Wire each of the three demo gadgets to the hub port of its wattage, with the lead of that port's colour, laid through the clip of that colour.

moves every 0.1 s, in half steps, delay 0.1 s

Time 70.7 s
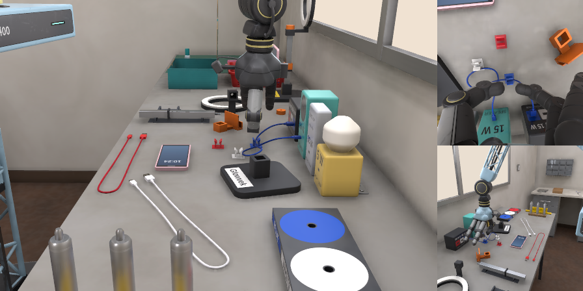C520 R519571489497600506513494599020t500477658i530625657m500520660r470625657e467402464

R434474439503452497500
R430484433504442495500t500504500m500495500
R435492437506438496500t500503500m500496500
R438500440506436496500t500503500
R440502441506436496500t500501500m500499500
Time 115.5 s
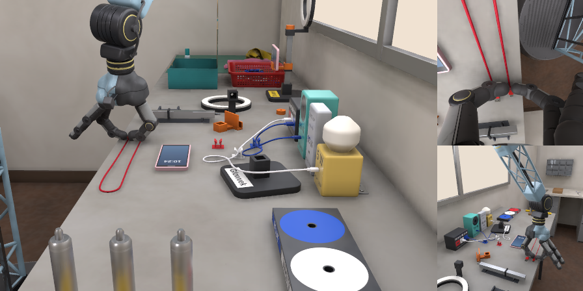C520 R444583500498598518402495519003t500487657i530624657m500512660r470625657e478418543

Rt500499502m500499500
Rt500503501m500495500
Rt500504501
Rm500495500
Rt500501499i500499501m500497498r500498501
Rt500502498i500495505m500494497r500493506
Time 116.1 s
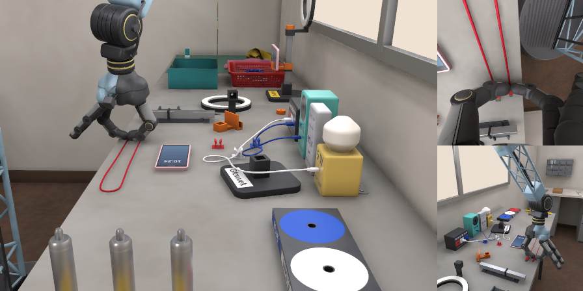C520 R444582500498598518402495519000t500488658i530624657m500510661r470625657e478418543

Ri500493506r500493506
Rt500503499i500491507r500492506
Ri500493506r500492506
Ri500496503r500492506
Rr500492505
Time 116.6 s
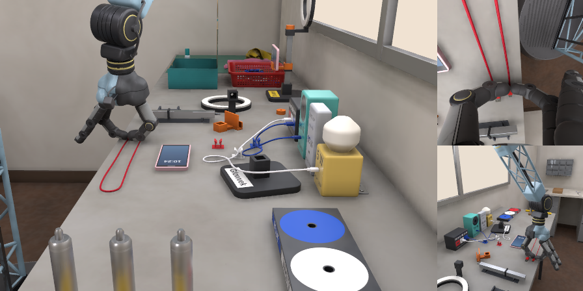C520 R444583500498598518402495519000t500488657i530612667m500510660r470614665e478418543

R499502502i500499500r500492505
R499492502i500499501r500492505
R499478502i500497502r500493504
R498464499i500496503
R499460497t500502499i500500499m500497498r500499500
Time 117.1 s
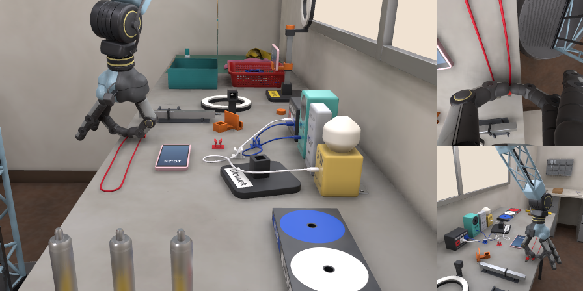C520 R443580500498598518402494518000t500488658i530610669m500509660r470603672e477416543

R501474498i500503498r500504498
R500490500i500504497r500507496
Ri500500499
R500500500i500502499r500504497
R503498499i500499500r500503498
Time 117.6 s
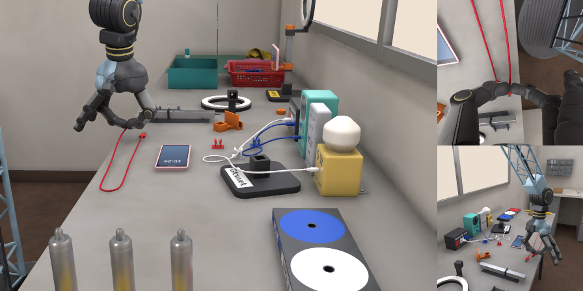C520 R443575500498598518402494518000t500488658i530610668m500509660r470607669e476410542

R516490487500508500500
R532478474502516501500i500503498
R553464459503526503500
R569456448503536503500
R578458441503540503500
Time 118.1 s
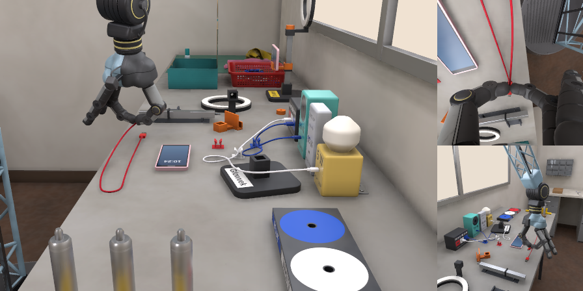C520 R452570494499598519406493532000t500488658i530613667m500510660r470610668e479402531

R583468439503540503500e509436389
R588480439502538505500
R589488441503538503500m500496498
R591492440503540503500i500501499r500499501
R590494439503540503500t500503498i500499500r500497502
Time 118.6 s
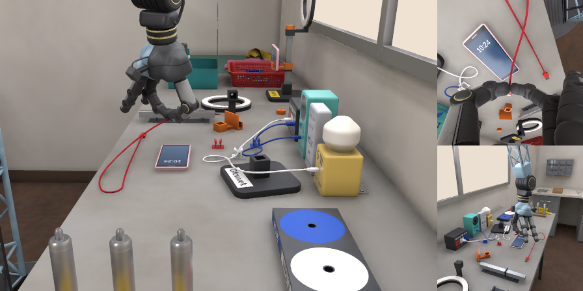C520 R475563478504598521424489564000t500488658i530615665m500509660r470610668e481386502

R591494442504540502500i500499501m500495497r500494504
R590496444502540501500i500499500r500494504e502500449
R593500447503540503500i500501499r500494503e505510466
R595506452503538503500i500501499r500496502
R598514460504538502500
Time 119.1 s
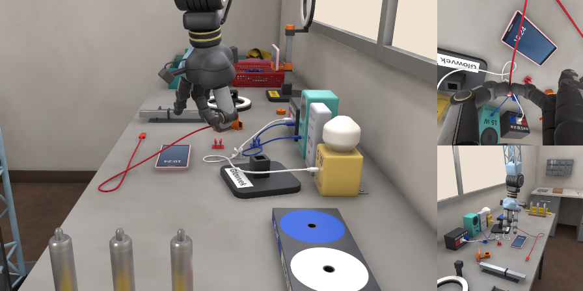C520 R499563463508597521452485586000t500488658i530608670m500509660r470602673e482385484

R597520464503538499500
R590524470503534499500
R583526478503526499500r500499501
R571530484503520499500
R563530489501514498500
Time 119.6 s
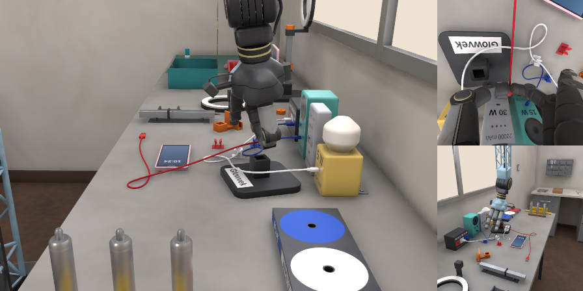C520 R523569455514597521479482596000t500488658i530607671m500509660r470601673e487395481

R552526493500508500500
R542520498500504500500
R523512501m500496498
R506504500499502497500t500502499i500506496m500497499r500503498
Ri500507495r500506496
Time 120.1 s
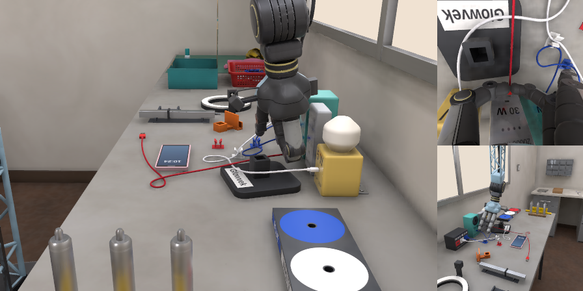C520 R534574454514597520484482597000t500488658i530607671m500509660r470600674e490405482

Ri500508494r500507496
R501500498m500497498r500506496
R504498495494498500500
R509494493489498500500
R508494497491500501500i500505496r500502499
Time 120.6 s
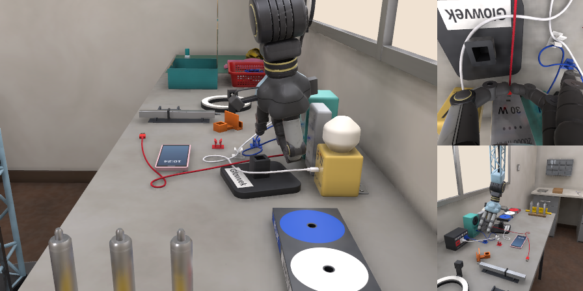C520 R534574453515597518484485598000t500488658i530612668m500509660r470608669e490404483

hold
hold
hold
R506498502
R510496502
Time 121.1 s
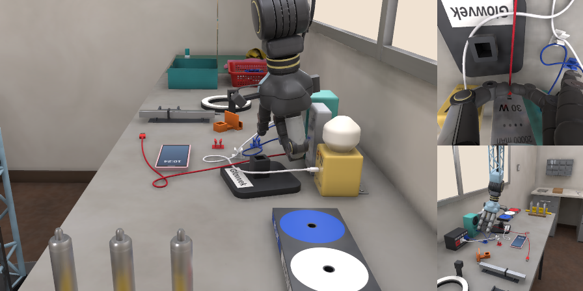C520 R535574453515598515485487598000t500488658i530612667m500509660r470610668e490404486

R510498502
hold
R504502502
hold
R504502500
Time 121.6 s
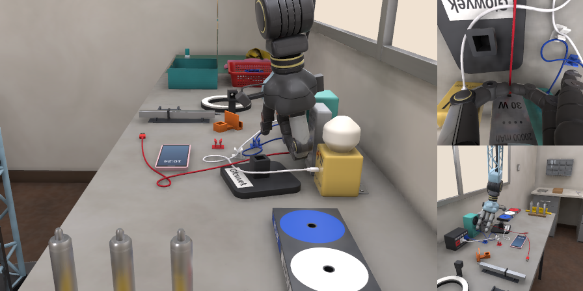C520 R537573453515598515485487598000t500488658i530612667m500509660r470610668e490405487

hold
R503500497
R503498497
R505498498
Ri500504497m500496498r500499501
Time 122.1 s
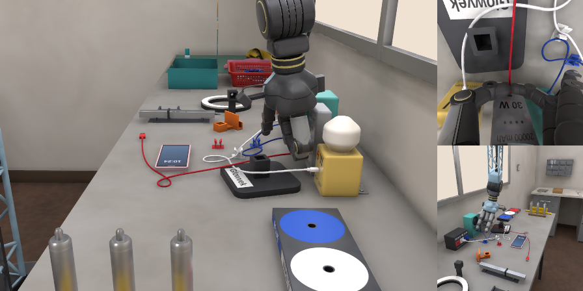C520 R537573453515598515485487598000t500488658i530612667m500510660r470610668e490405487

R506500502i500503498m500495498r500497502
Rt500503498i500501499m500495497r500495503
Ri500499500m500494497r500495503
Ri500498501r500494503
R504500502i500495503
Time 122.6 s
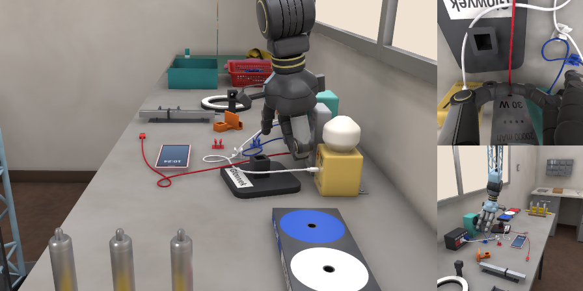C520 R537573453515598515485487598000t500488658i530612667m500510660r470605671e490405487

R501500503i500493504r500496502
R497500501
R497500501i500494504
Rt500502499i500495503m500495498
Ri500499501m500497498r500503498
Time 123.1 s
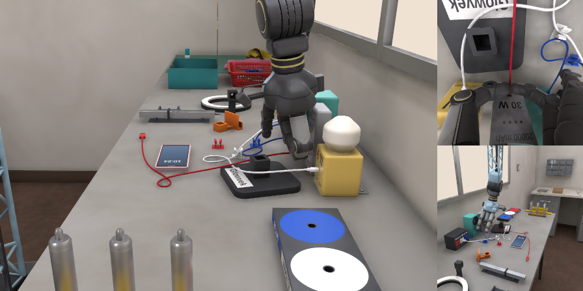C520 R537573453515598515485487598000t500488658i530605672m500510660r470601673e490405487

Ri500503498r500506497
Ri500505497r500507496
Ri500505497r500506497
R498500499500500494500
R496502498503502488500i500503498r500503498
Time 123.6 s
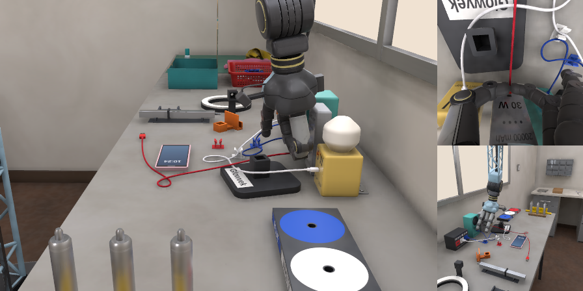C520 R537573453515598515484488598000t500488658i530608670m500510660r470608669e490405487

R496502498503502486500
R496500498503502486500
hold
R498500499500500496500
hold
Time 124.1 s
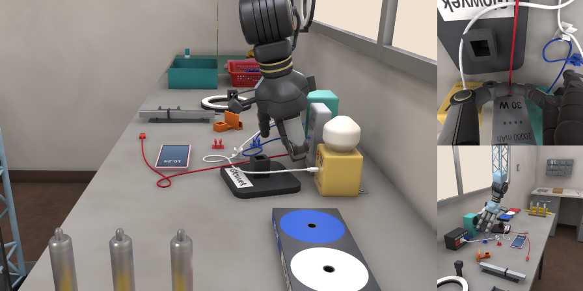C520 R537574453525595516485487598000t500488658i530610668m500510660r470610668e489402478

R500500500500500500500
hold
hold
R502500501
hold
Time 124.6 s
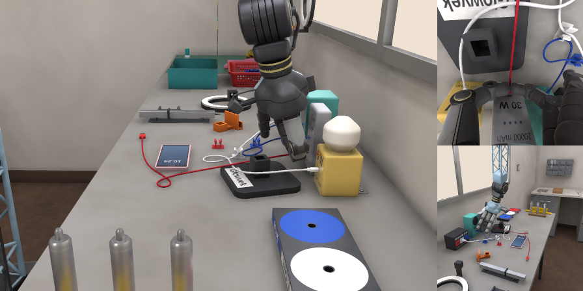C520 R537574453525595516484487598000t500488658i530610668m500510660r470610668e489402478

R504500502
hold
hold
hold
R500498500
R503498499
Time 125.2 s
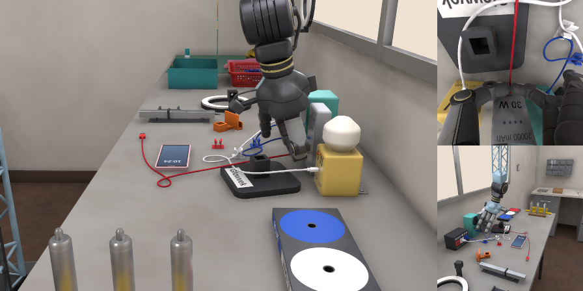C520 R537574453525595516484487598000t500488658i530610668m500510660r470610668e489402478

hold
hold
R504500502
hold
Ri500499500m500496498r500499501
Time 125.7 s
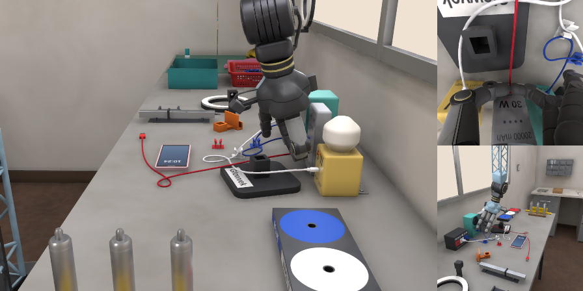C520 R537574453525595516484487598000t500488658i530610668m500510660r470610668e489402478

Ri500497501m500495498r500497502
Rt500503499i500495503m500494497r500495503
Ri500495503r500494504
R503500503i500495503r500494503
R502500505i500495503r500495503
R503500508
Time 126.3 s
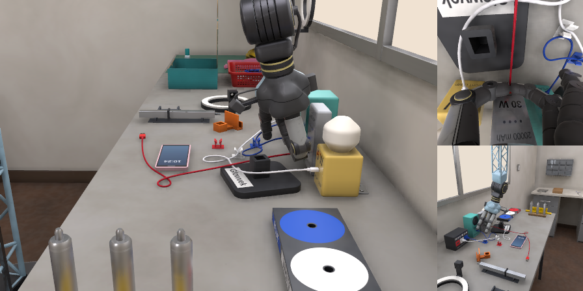C520 R537574453525595516485487598000t500488658i530603672m500510660r470603672e489402478

hold
R504500506
hold
hold
R503500508
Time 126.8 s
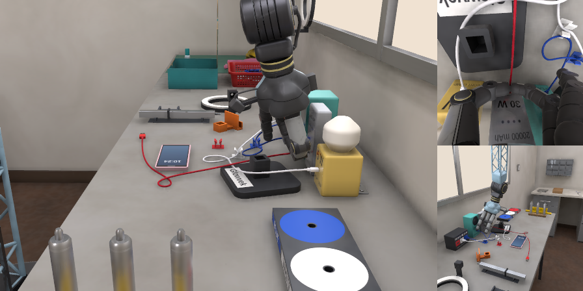C520 R537574454525595516485488598000t500488658i530601674m500510660r470601674e489402479

R505500509500498500500
hold
R508500506
R510500506500498500500
R512500507
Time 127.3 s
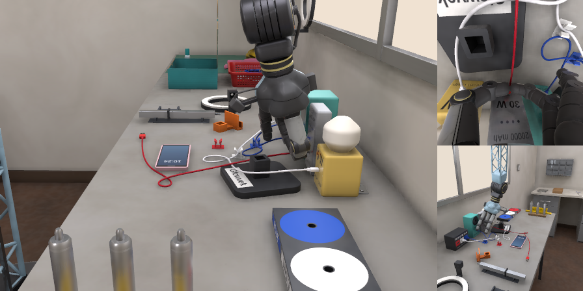C520 R537574454525595516484488598000t500488658i530601674m500510660r470601674e489402479

R514500508
R517500507501496498500
R519500508
R520500508
R521500511502496501500
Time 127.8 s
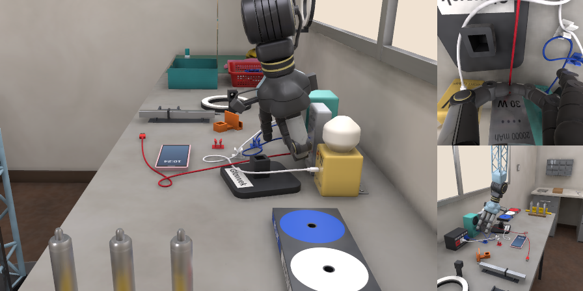C520 R538573453525595516483488598000t500487658i530601674m500509660r470601674e489402479

R523500512
R526500511501496498500
R528500511
hold
hold
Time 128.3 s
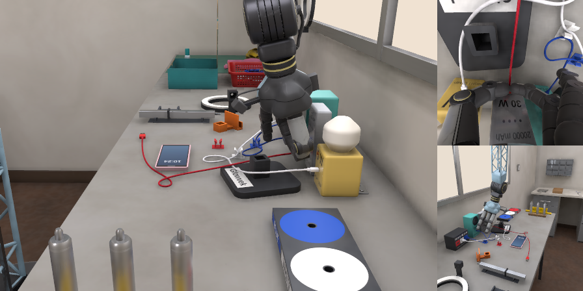C520 R538573453524596517481488597000t500487657i530601674m500509660r470601674e489402479

R521500513
R517500511501500498500
R511502509500502500500
R508502507500502500500
R504502506500502500500
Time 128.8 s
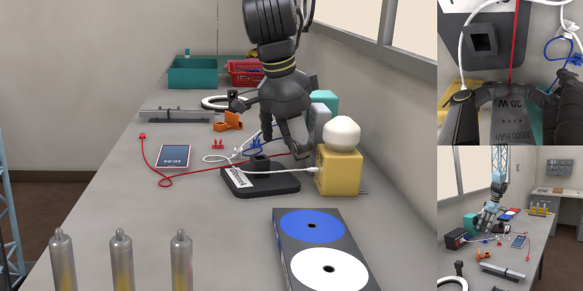C520 R538573453525596516482488598000t500487657i530601674m500509660r470601674e489402479

R501500503500502500500
R499500502500502500500
R497502501498502499500
R496502500498502499500
R494500498498502499500t500503498m500496497
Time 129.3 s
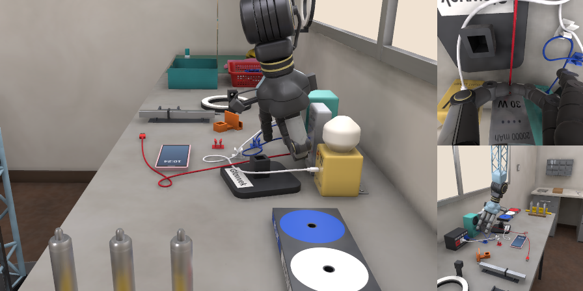C520 R537574453526595515484489598000t500488658i530601674m500509660r470601674e489402479

R497498497498502499500t500502498i500503498m500497498r500503498
R498498499i500506497r500505497
Ri500507496r500507496
Rt500502499i500506497
R500500500i500504497r500504497
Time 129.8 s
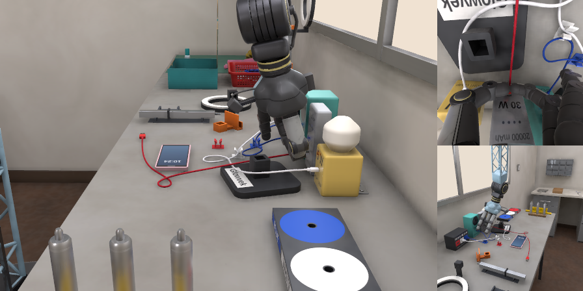C520 R537574453526596514485490598000t500488658i530606670m500509660r470606670e489401479

R502502501
R501502503
R501502503
R501500503
R501500503
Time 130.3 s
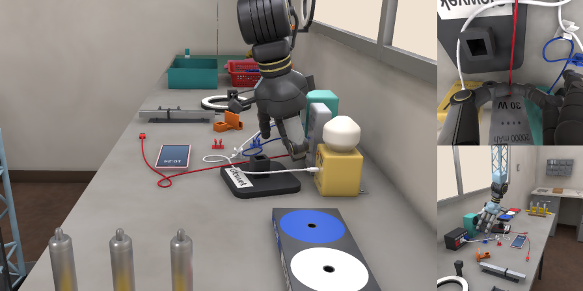C520 R537574453526596514485490598000t500488658i530609668m500509660r470609668e489401479

hold
hold
hold
hold
R501502498
R503502499
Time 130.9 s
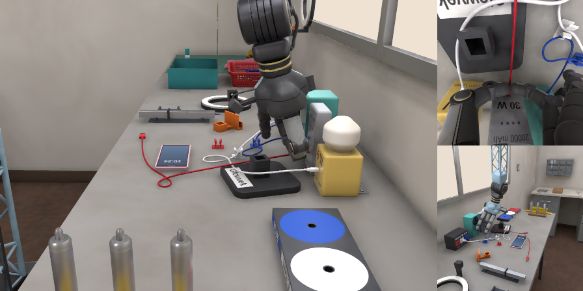C520 R537574454526596514485490598000t500488658i530610668m500509660r470609668e489401480

hold
R504500500
hold
hold
hold
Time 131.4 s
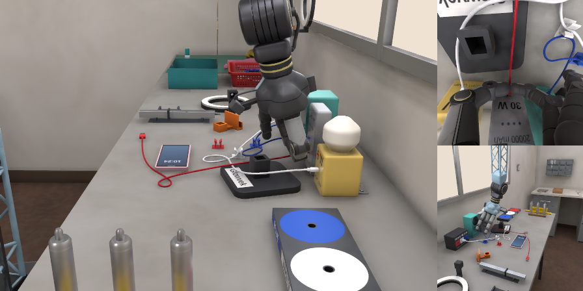C520 R537574453526596514485490598000t500488658i530610668m500510660r470609668e489402479

R502498501t500503498i500500501
R503496499500502500500i500498502m500496498r500498502
Ri500495503r500496503
R501498498i500496502m500495498r500494504
R502498496500502500500i500496502r500494503
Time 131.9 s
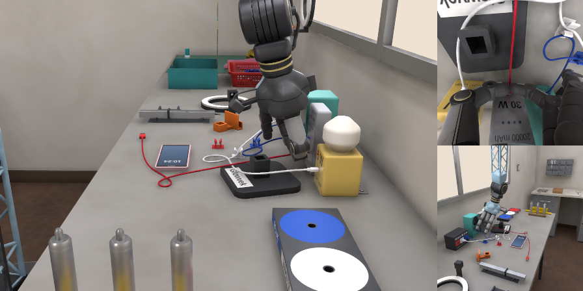C520 R537574453526596514486490598000t500488658i530607670m500510660r470607670e489402479

Ri500495502r500495503
R502500496i500496502r500498501
Ri500498501m500496498
Rt500502499i500503499m500497498r500503498
Ri500505497r500505497
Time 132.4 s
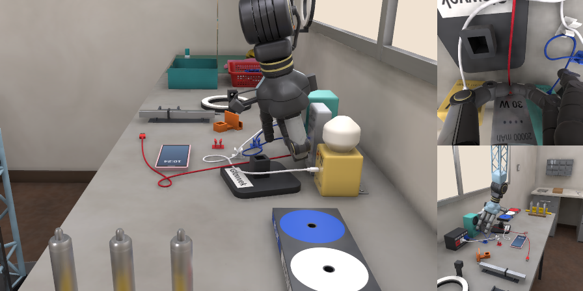C520 R538574453526596513487490599000t500488658i530602672m500510661r470602673e489402479

Ri500506497m500496498r500506497
R501500503i500505497r500505497
hold
R500498504
R502498505
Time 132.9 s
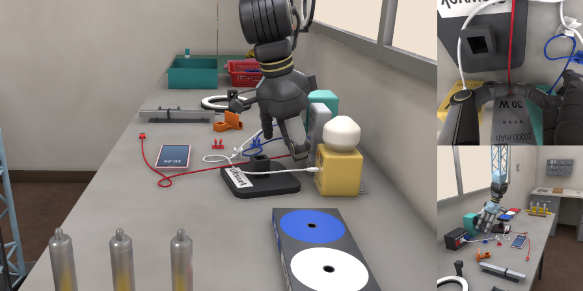C520 R538574453526596513487490599000t500488658i530609669m500510661r470609669e489402479

R501500507
Ri500499501m500496498r500499501
R502500505t500503498i500497502m500495497r500497502
R504500506i500495503r500495503
R503500508i500495503r500494503
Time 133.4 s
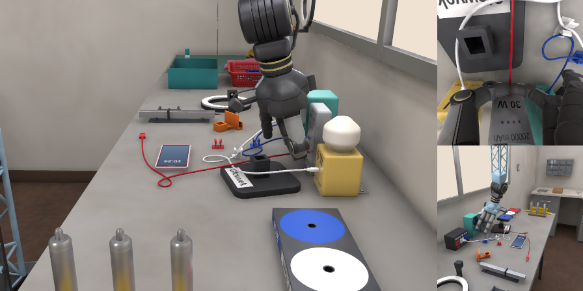C520 R537574454526596513487490599000t500488658i530608670m500510660r470607670e489401480

Ri500495503r500495503
R504500506i500496502r500496502
hold
hold
Rt500503499i500499501
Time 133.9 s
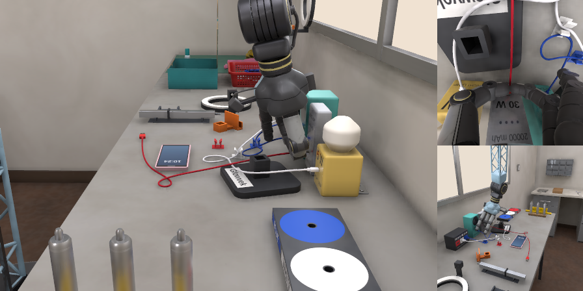C520 R537574454526596513487490599000t500488657i530601673m500509660r470601673e489401480

Rt500504499m500494497
R503498503t500506497i500498501m500491495r500499501
R502500501i500497501m500490494r500497502
R500500500r500496502
R498500499i500496502r500496502
R499500497r500497501
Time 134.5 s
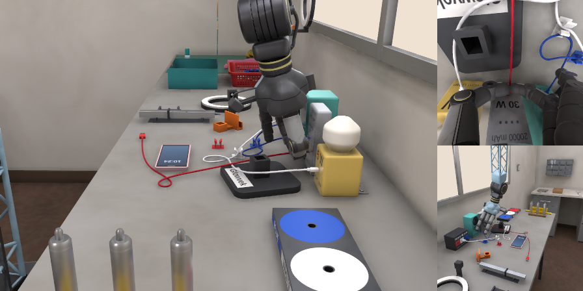C520 R537574454526596513487490599000t500488658i530598675m500509660r470598675e489401480

Rt500504498i500497501m500493496r500497501
R500500496500502500500t500503499i500499500m500495498r500499500
R500500496t500503498i500502499m500494497r500501500
Rt500504498i500502499r500501500
Ri500501500m500493496r500499501
